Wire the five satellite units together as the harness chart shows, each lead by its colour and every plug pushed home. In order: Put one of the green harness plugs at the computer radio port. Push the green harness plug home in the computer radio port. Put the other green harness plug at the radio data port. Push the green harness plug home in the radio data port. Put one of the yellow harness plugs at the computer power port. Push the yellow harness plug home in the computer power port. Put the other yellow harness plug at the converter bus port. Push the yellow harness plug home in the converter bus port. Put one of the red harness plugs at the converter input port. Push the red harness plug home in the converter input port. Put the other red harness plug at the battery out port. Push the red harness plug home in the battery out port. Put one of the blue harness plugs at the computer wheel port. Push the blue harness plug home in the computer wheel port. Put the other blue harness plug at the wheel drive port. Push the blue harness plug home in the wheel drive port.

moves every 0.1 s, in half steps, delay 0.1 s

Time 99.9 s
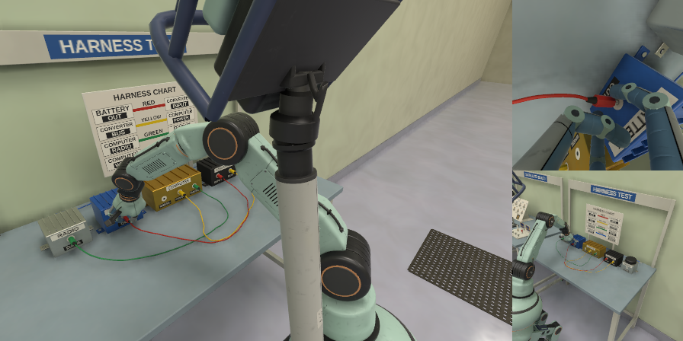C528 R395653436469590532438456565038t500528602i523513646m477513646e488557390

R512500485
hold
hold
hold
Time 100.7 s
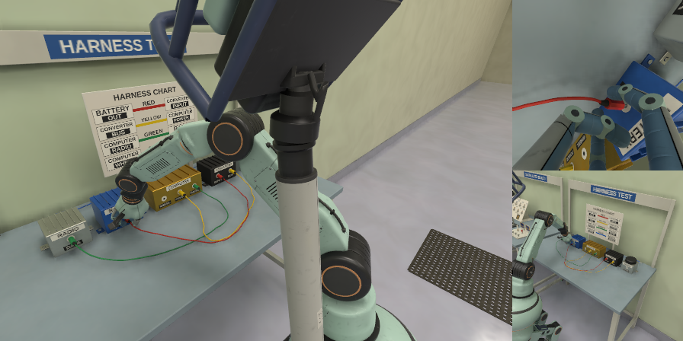C528 R398653432469590530436457563030t500528602i518510647m482510647e491555389

Ri490494498m510494498
hold
Ri492495497m508495498
Ri488494494m512494495
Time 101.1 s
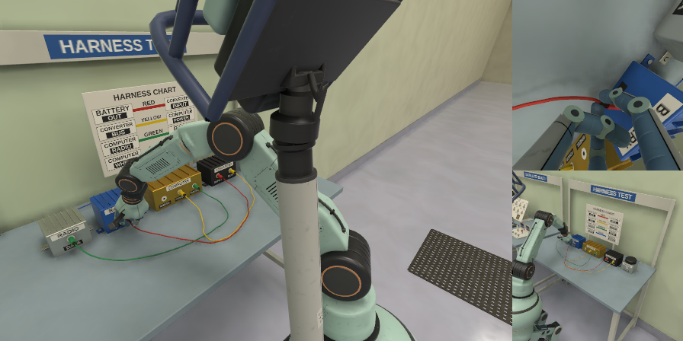C528 R398653432469590530436457563018t500528602i510505647m490505647e490555389

Ri485493492m515493493
Ri481492489m518492490
Rt500500499i479493487m520493488
Ri478494487
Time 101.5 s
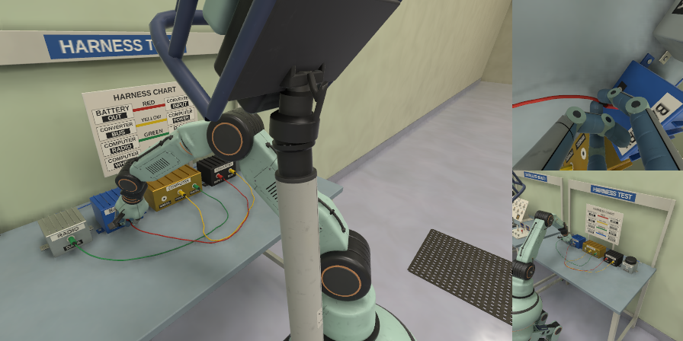C528 R398653433469590530436456563015t500528602i509503647m492503647e490555389

hold
R494500505
R487500511
R484500516
R480500518
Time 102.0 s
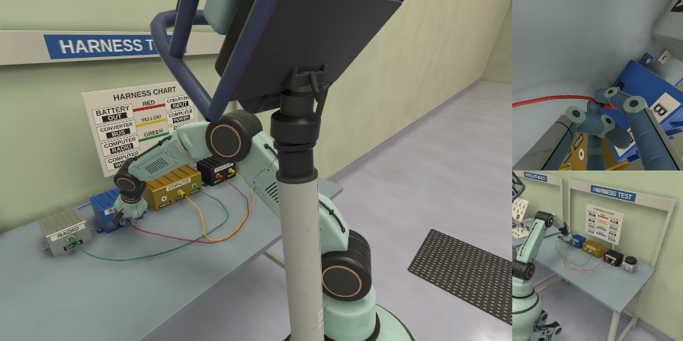C528 R397653434469590530436457564015t500528601i508497645m491497646e489556390

R478500522t500500501i496509500m505509500
R478502522i495517502m506516501
R482500518i498519504m504517502
Rt500500499i499519503m504518501
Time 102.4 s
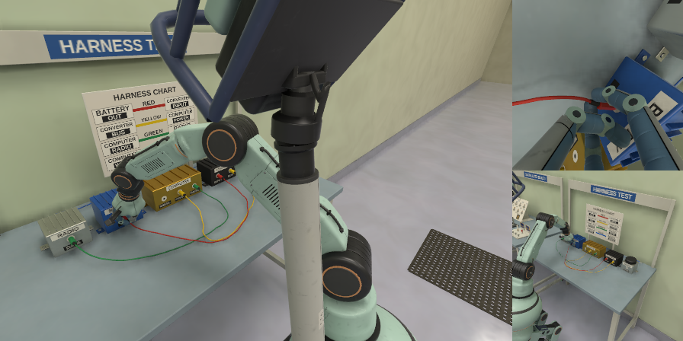C528 R394654437470590530436457564016t500528602i509497645m491497645e487559391

R496498502i497519503m506517501
R504498496
R509496491
R511496491
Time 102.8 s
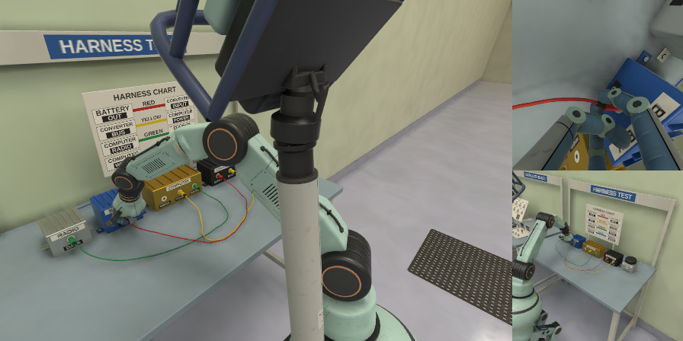C528 R395654435469590530436457564017t500528601i509505647m491506647e488558391

R506494495
Rt500500501i494491495m505490496
R498494500i493489495m506486495
Rm506488495
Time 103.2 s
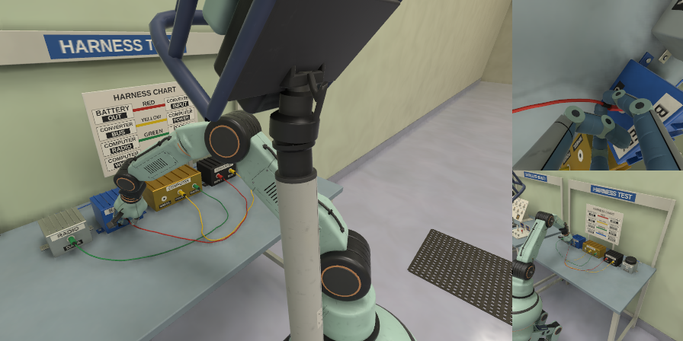C528 R396654434469590530436457564020t500528602i510508648m491508648e489557390

Ri508505500m492505500
Ri508508499m494511499
Ri507510499m496515499
Ri511509500m490511500
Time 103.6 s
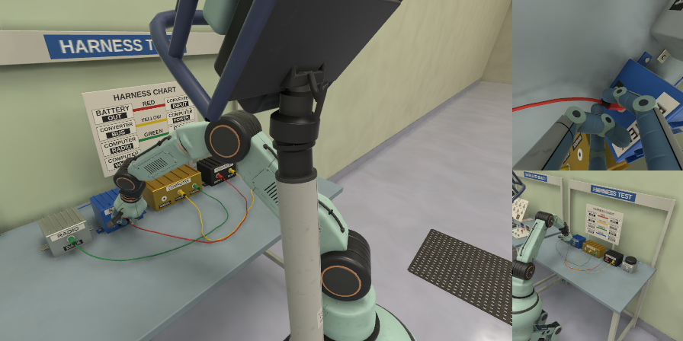C528 R396653434469590530436457564025t500528602i515510646m487509645e489556390

Rt500500499i508504501m490504502
Ri506500501m491499502
Ri502498500
Rt500500501
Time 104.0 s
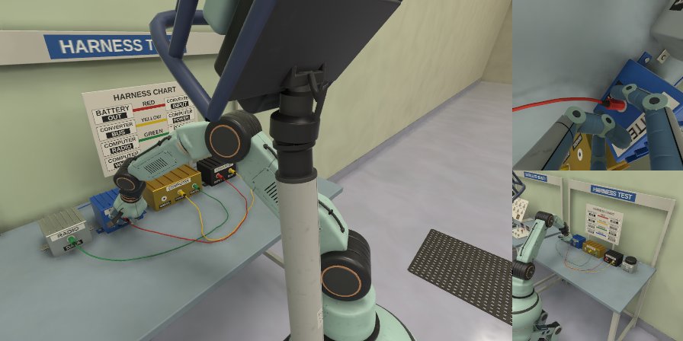C528 R396653434469590530436457563038t500528601i523514647m478514647e489556390

hold
hold
R508472497
R520442496
R538426500500502500500
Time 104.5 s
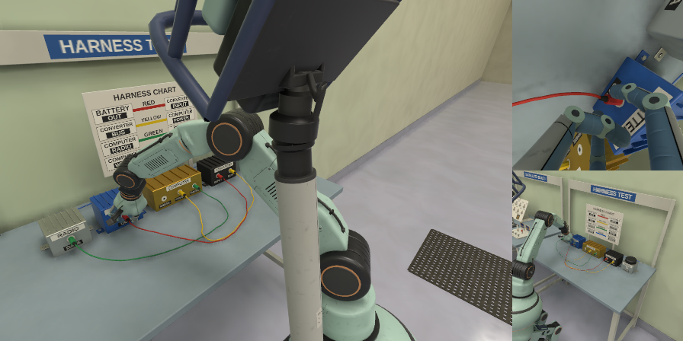C528 R397649434469590530436456563038t500528602i523513647m477513647e490555389

R557422506500504500500
R572430516500508498500
R581444527500510498500
R585458539500514498500
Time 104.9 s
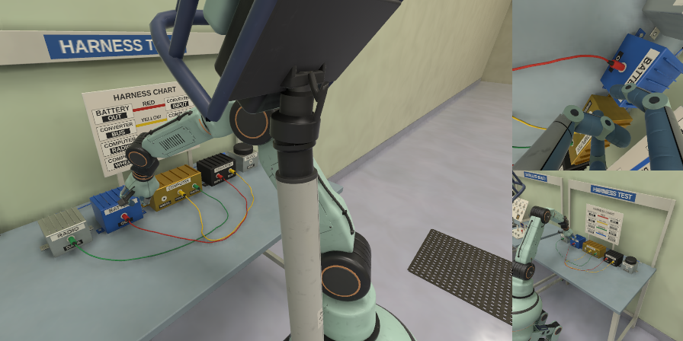C528 R411633436470590532439456566038t500528602i523513647m477513647e503544387

R588468547500516498500
R588476553500516498500
R587482557500518500500
R583486561500520500500
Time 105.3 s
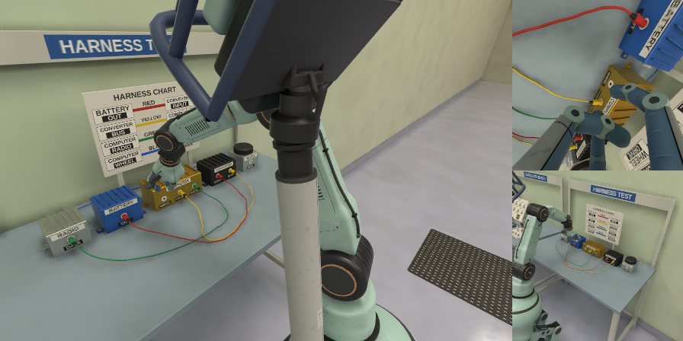C528 R430626447474590535447456573038t500528602i523513647m477513647e516537385

R581488564500520498500
R580492566500520498500
R580494568502520498500
R580494570502520498500
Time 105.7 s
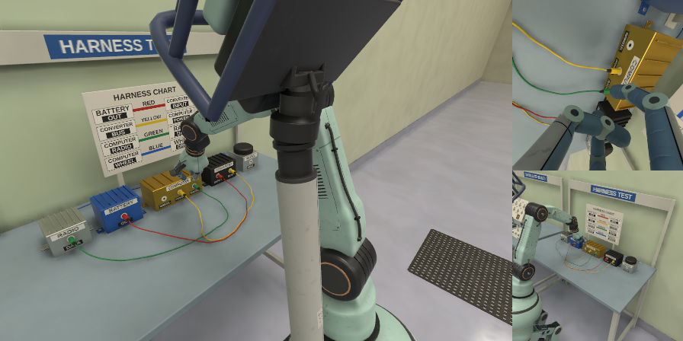C528 R449624461479590538458457580038t500528602i523513647m477513647e523534385

R578494570500520498500
R574496572500518500500
R572498575502518500500
R570498575502518498500
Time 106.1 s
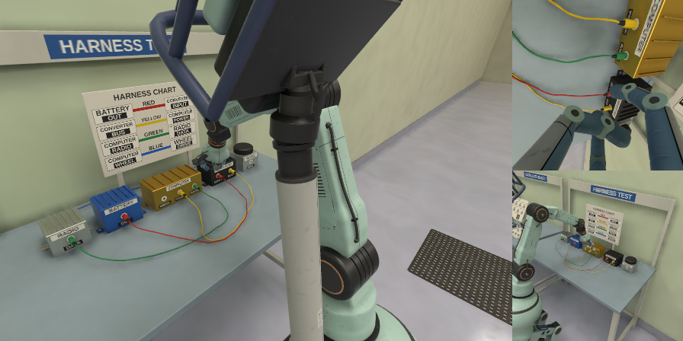C528 R466623477485590540470457585038t500528602i523513647m477513647e526534387

R571498577502516498500
R569498579502514500500
R565500575500512500500
R554500567500510498500
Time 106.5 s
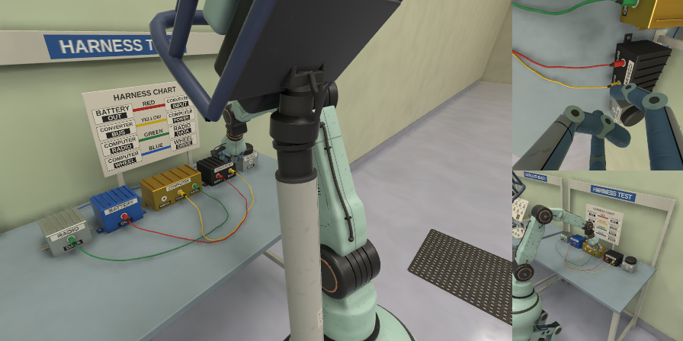C528 R482623494490590542480457588038t500528602i523513647m477513647e527536394

R540500554502508498500
R521500530
hold
hold
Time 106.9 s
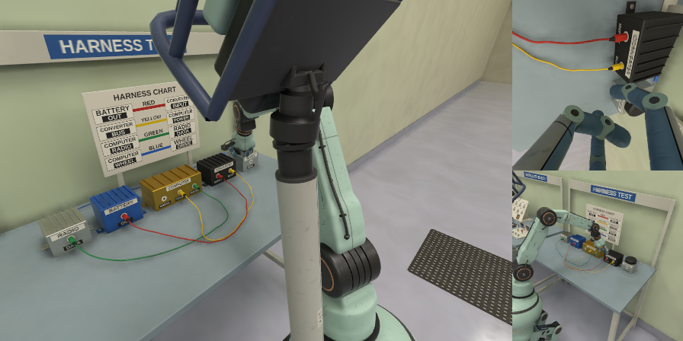C528 R489623503492590543483457589038t500528602i523513647m477513647e527539400

hold
hold
B502497500
B507492500
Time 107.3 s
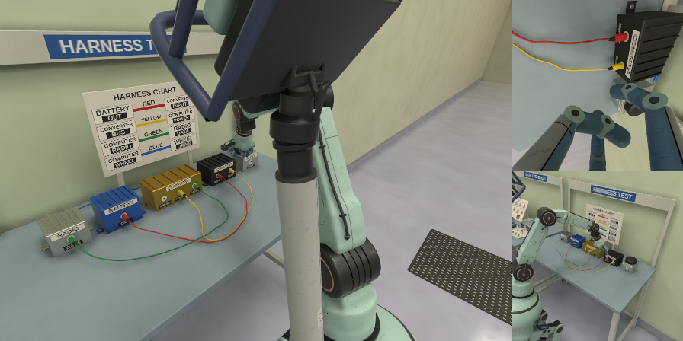C528 R489623503492590543483456588038t500528602i523513647m477513647e527539400

B512486500
B516480500
B520475501
B523472501
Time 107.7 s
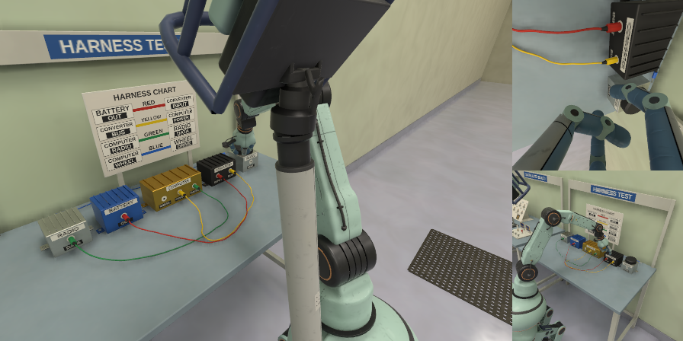C528 R490623512492590543483456588038t500528602i523513647m477513647e528539407

B526469501
B528467501
B529465501
B529464501
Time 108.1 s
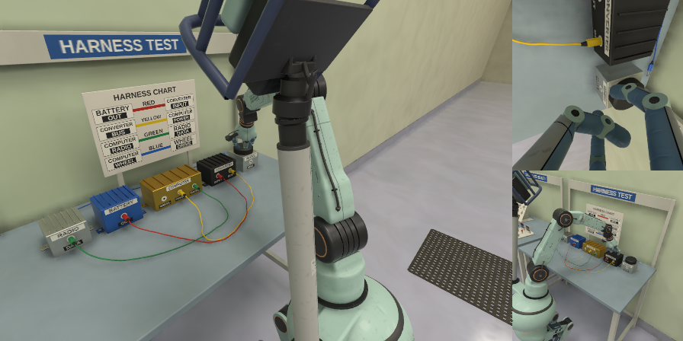C528 R491623530492590543483456588038t500528602i523513647m477513647e529539424

B529465500
B527468500
B525471501
B522474501
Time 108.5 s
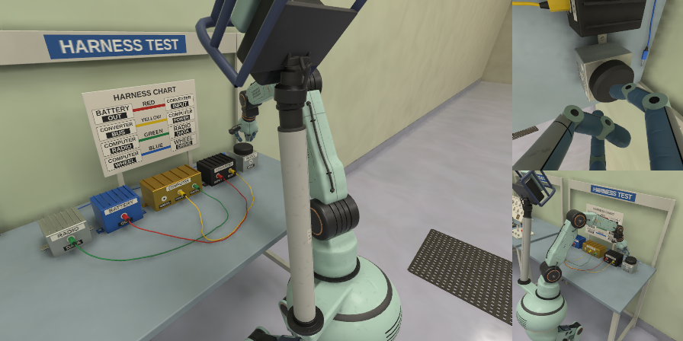C528 R492623549492590543483457588038t500528602i523513647m477513647e531539444

B518477501
B514482500
B510488500
B505494500
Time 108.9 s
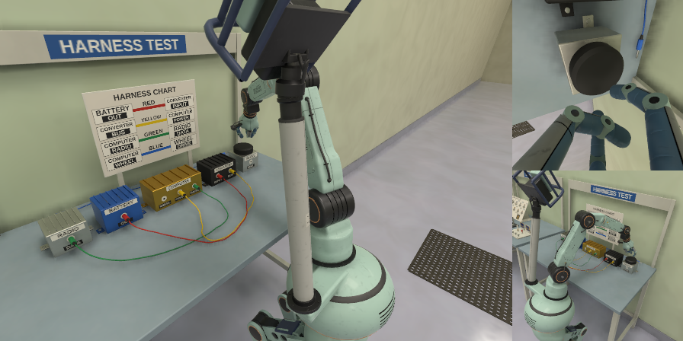C528 R493623561492590543483457588038t500528602i523513647m477513647e532539457

hold
hold
R480502516502504500500
R458508537502510500500
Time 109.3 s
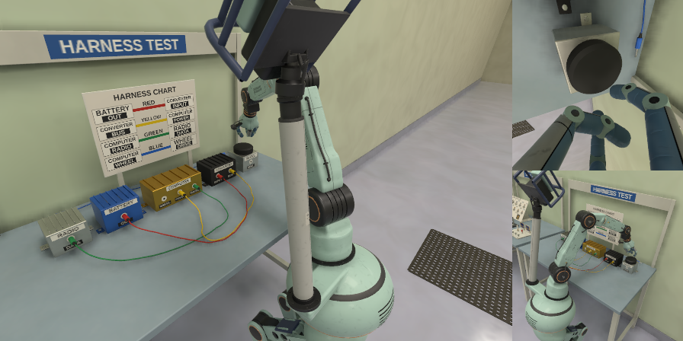C528 R493623562492590543483456588038t500528602i523513647m477513647e532539459

R445514548502514502500
R441516551504518502500
R439520551506520501500
R439528553506522501500
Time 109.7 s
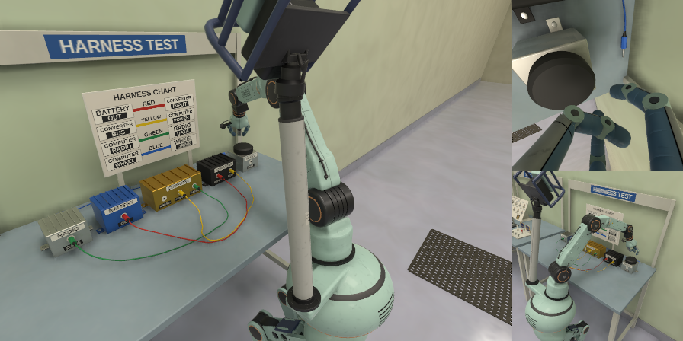C528 R481626573497589545494455589038t500528602i523513647m477513647e525547469

R443534550506520501500
R445540548506518501500
R449546546506514499500
R454554541504508500500
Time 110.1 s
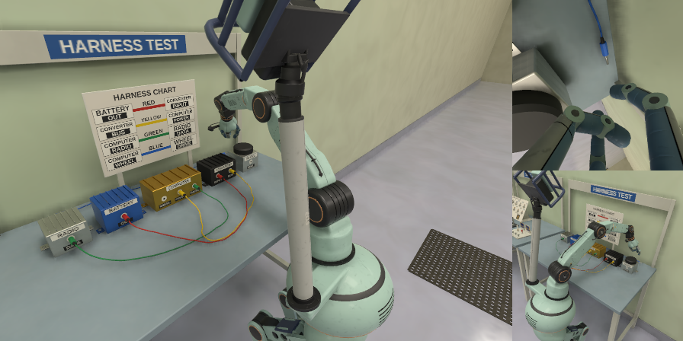C528 R469634584504587548507451587038t500528602i523513647m477513647e514562480

R461560534504504502500
R469562530
R478556520
R485544514500500500500
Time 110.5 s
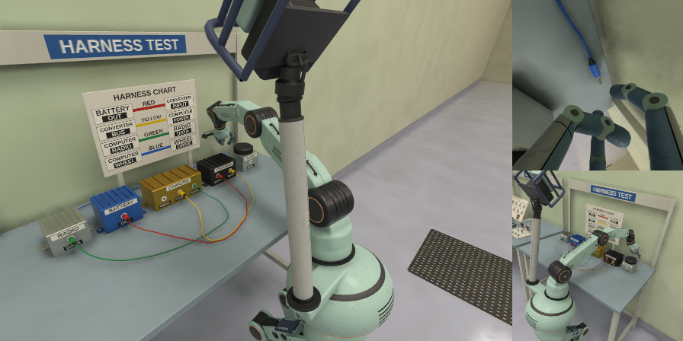C528 R461647591506587550510450586038t500528602i523513647m477513647e507580488

R492524505
hold
hold
hold
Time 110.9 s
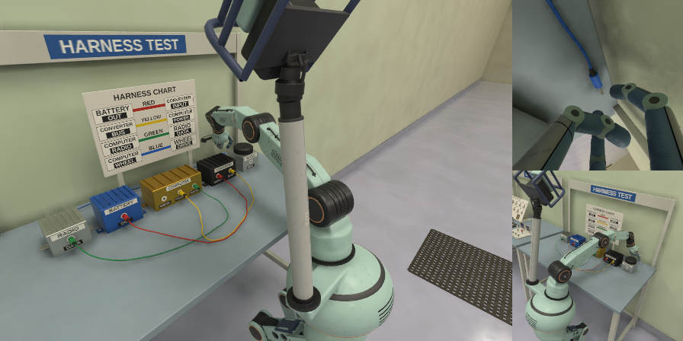C528 R460651592506587550510450586038t500528602i523513647m477513647e505585490

R500500502
hold
R498510504
R493526509
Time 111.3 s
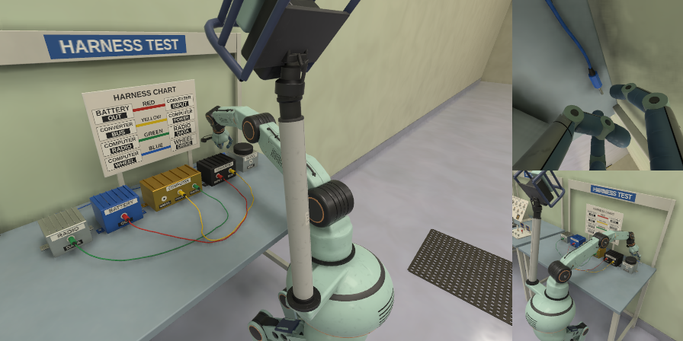C528 R460652593506587550510450586038t500528602i523513647m477513647e505586490

R491538511
R493540509
R496534504
R498526500
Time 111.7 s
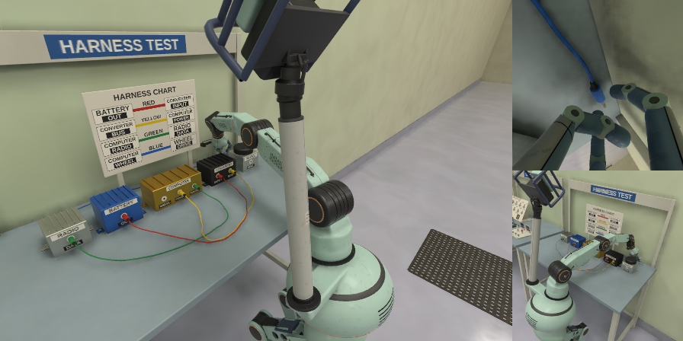C528 R458659595506587550510450586038t500528602i523513647m477513647e504593492

R500520500
hold
hold
hold
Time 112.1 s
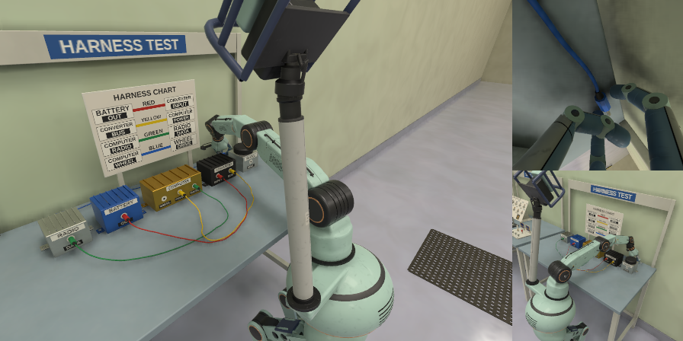C528 R458663595506587550510450586038t500528602i523513647m477513647e504594493

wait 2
R498500502
hold
R500500500
hold
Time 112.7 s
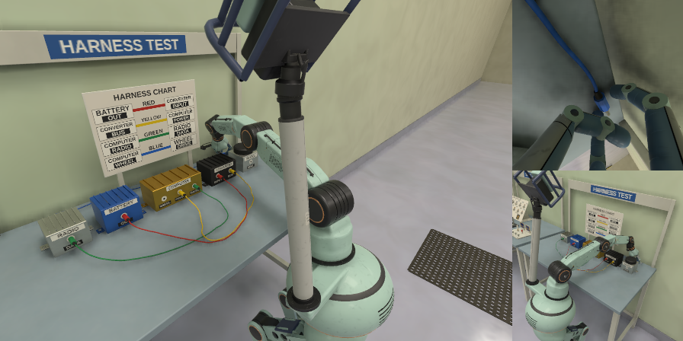C528 R458663595506587550510450586038t500528602i523513647m477513647e504595493

hold
Ri492495500m508495500
Ri484491495m516490495
Ri481489490m519489490
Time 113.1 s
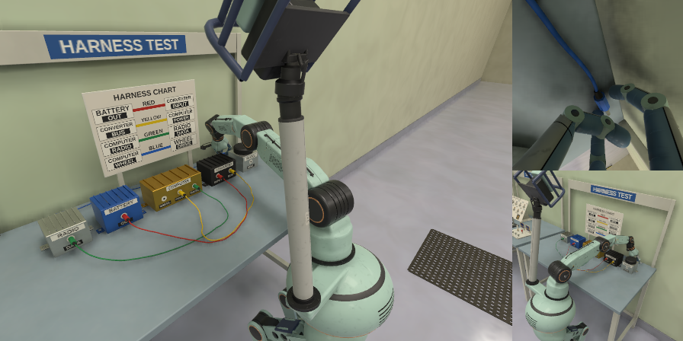C528 R458663595506587550510450586033t500528602i520511647m480511647e504595493

Ri496498499m519489489
Ri484493494m520491488
Ri480493487m520494487
Ri479493486m521496486
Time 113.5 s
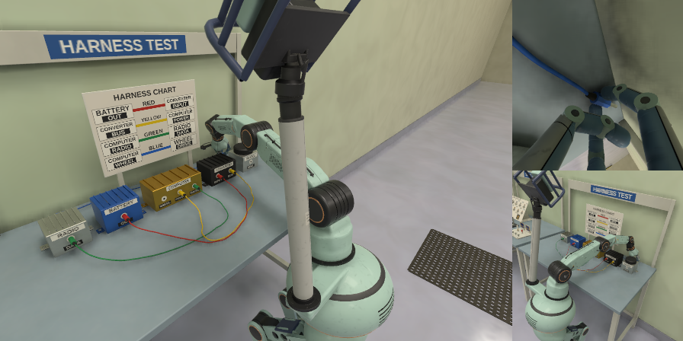C528 R458662595506587550510450586021t500528602i516504645m489502643e504594493

Ri480495487m523499486
Ri482499491
Rt500500499m522498487
Ri481501492
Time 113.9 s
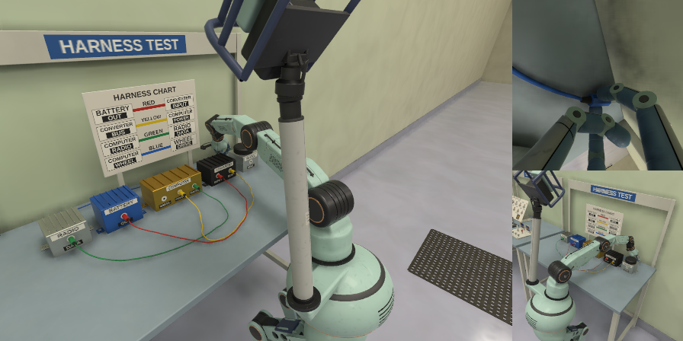C528 R458662595506587550510450586020t500528602i515499642m490503642e504594493

Rm521495486
R502498502
R508484503
R517470508
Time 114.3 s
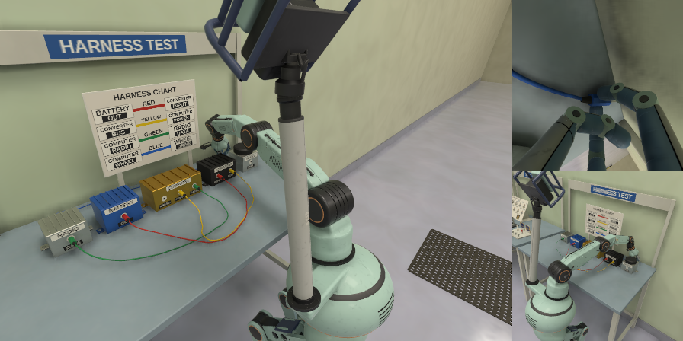C528 R458662595506587550510450586020t500528601i515500642m491503642e504594493

R528468515
R537474524
R541482530
R543488529500502500500
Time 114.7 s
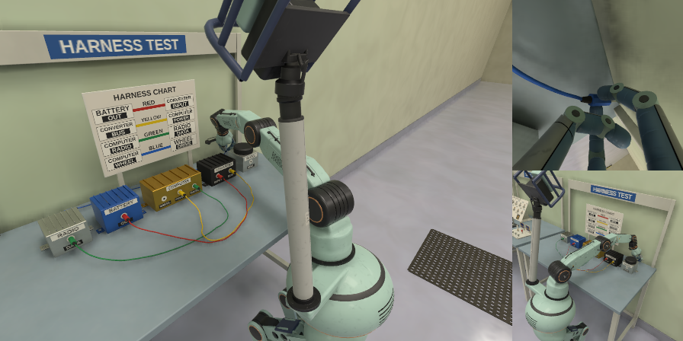C528 R465656599506587550510450586020t500528601i515500642m491503642e507591494

R546490531
R548490531500502500500
R553490528500504500500
R555490528500504500500
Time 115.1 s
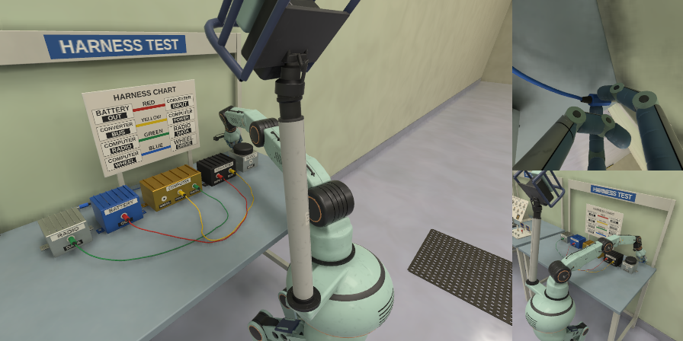C528 R475654606506587549511450586020t500528601i515500642m491503642e512593498

R559490524500504500500
R562490517500504500500
R568486511
R573486506498500500500
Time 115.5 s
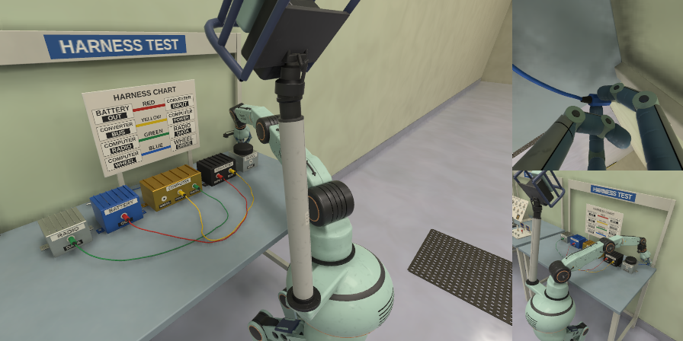C528 R489651610508587549514450586020t500528601i515500642m491503642e518590500

R576488496496496500500
R579490487496492500500
R582492475496490500500
R580494463494490499500
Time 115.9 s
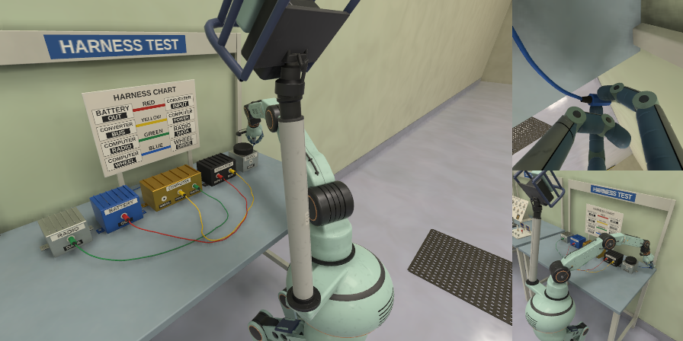C528 R506649608505588548511452587020t500528601i515500642m491503642e526577498

R578494455496492498500
R579496449496494500500
R578496441496496500500
R578496439496496500500
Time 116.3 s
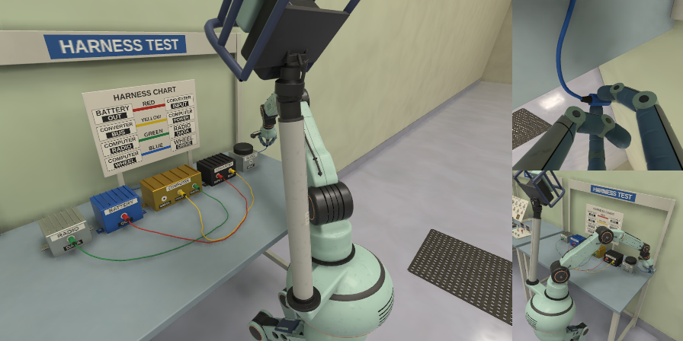C528 R523648598502589546506454589020t500528601i515500642m491503642e534562490

R578496437
R578496437498502498500
R576496437498504498500
R576494437498506500500
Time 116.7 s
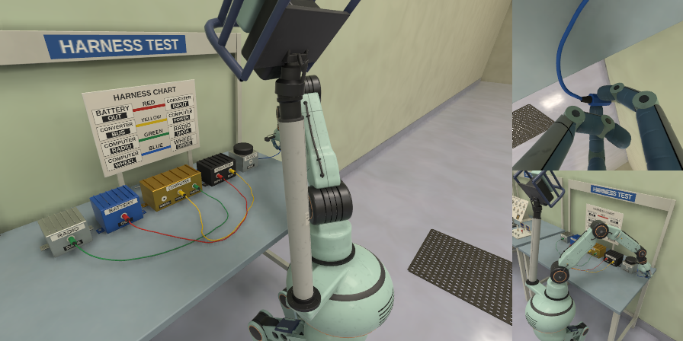C528 R540647584502589545505455589020t500528601i515500642m491503642e541550480

R576492439498508500500
R576490439496508498500
R576488441496510498500
R578488441498512500500
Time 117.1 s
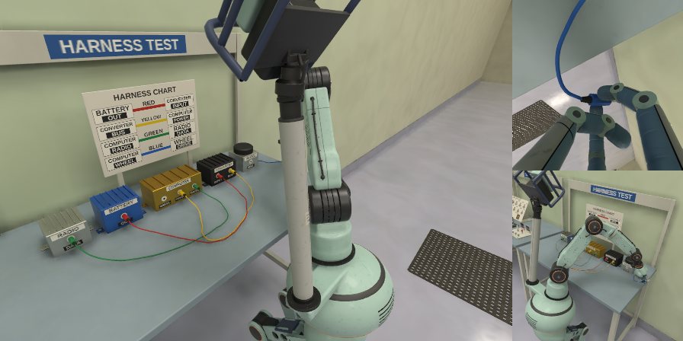C528 R557645570505590543510456589020t500528601i515500642m491503642e546542470

R580486441498514500500
R578484441498514498500
R578482443498514498500
R579480445498514500500
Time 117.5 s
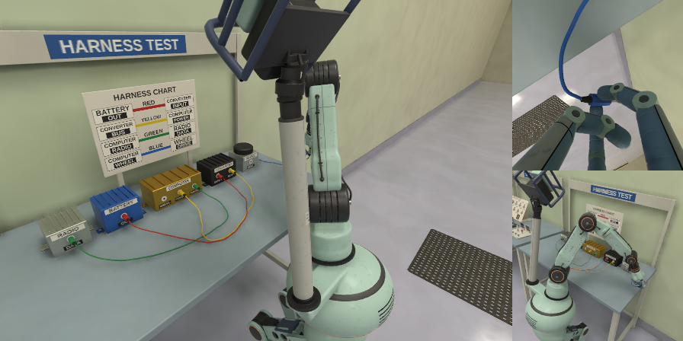C528 R574642557509590542519457588020t500528601i515500642m491503642e549537461

R581480445498516500500
R579478445498516498500
R579474447498516498500
R579472447498518498500
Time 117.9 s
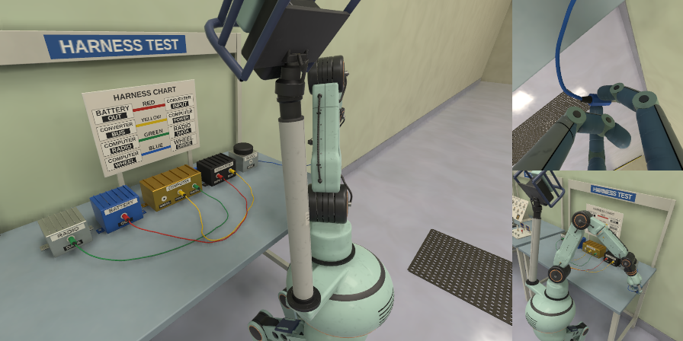C528 R592637545513590541529457586020t500528601i515500642m491503642e552533453

R579470447500518498500
R577466447500518500500
R575460450498516500500
R571456452498516498500
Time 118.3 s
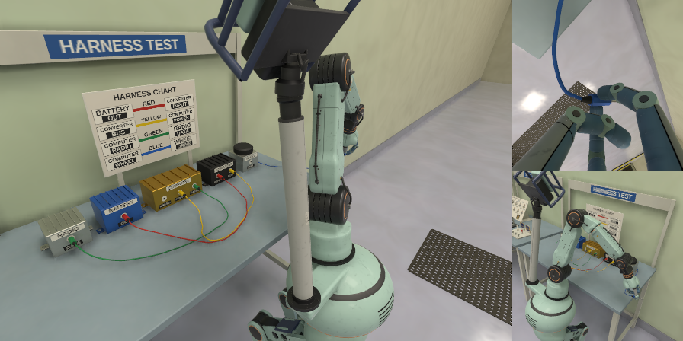C528 R609629533518590539540457581020t500528601i515500642m491503642e553531447

R569450452498518498500
R565446453500518498500
R563440455500518498500
R560436457498516500500
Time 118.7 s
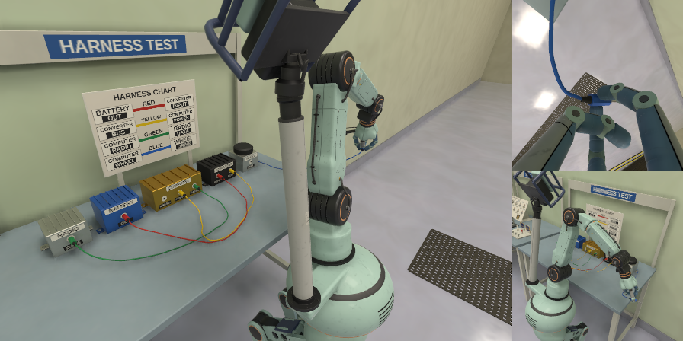C528 R624618522523590536550457575020t500528601i515500643m491503642e552529442

R556430458498516500500
R548432461498514498500
R528458477500508498500
R509486493
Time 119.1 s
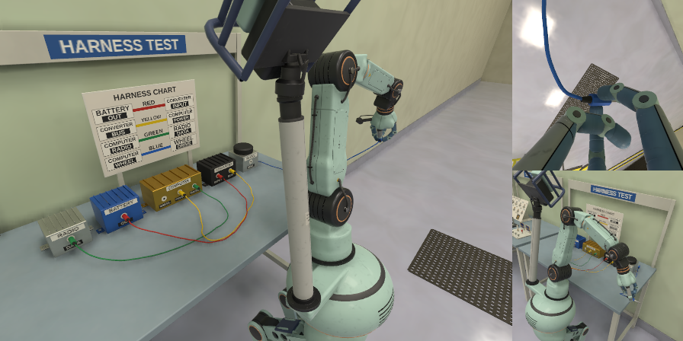C528 R635604513527591533558458570020t500528601i515500642m491503642e552529439

hold
R500500502
R500500500498502500500
R506492495
